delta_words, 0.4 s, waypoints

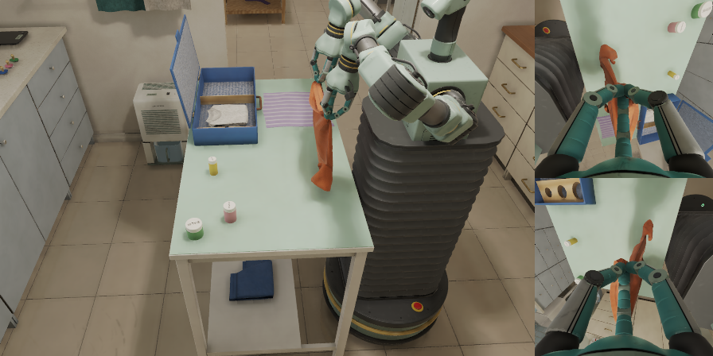R 167 681 1272, -24 97 -1, 86 21 -46, 0, tips 0 -4 148, 8 7 149, -6 4 148. L 178 681 1052, -24 97 -1, -82 -20 -54, 0, tips 0 7 147, 4 -3 147, -9 -7 148. Base. Camera 1855, 0 66 75, 100 1 0

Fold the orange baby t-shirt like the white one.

R left 10 down 9 open 13t500518489i478486485m519488485 L left 10 down 10 near 1 open 8t500485491i482511487m521513486
